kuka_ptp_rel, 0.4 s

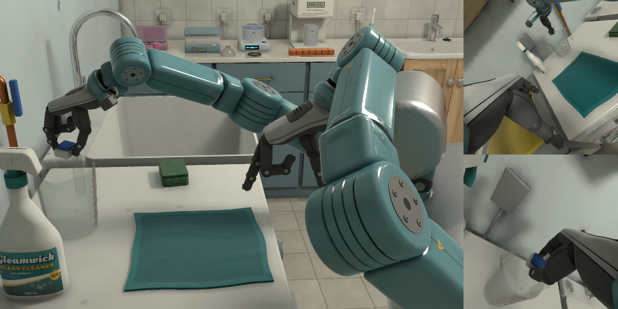R joints 140 16 -90 42 71 -77 40, 800 -221 189, 19 -5 -98, 95 -24 19, 14, tips 15 27 124, 15 67 125, 6 45 63. L joints 154 11 -64 104 101 -115 96, 410 8 218, 0 0 -100, -100 0 0, 72, tips 15 12 123, 16 -105 124, 6 -44 74. Torso joints 65. Camera 537 678 567, -6 -91 -41, -100 6 0

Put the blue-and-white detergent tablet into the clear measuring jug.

R: PTP_REL {A1 -0.64, A2 -2.66, A3 0.49, A4 -6.12, A5 -0.04, A6 1.84, A7 -3.45}
R: GRIP(0.0)
L: GRIP(71.8)
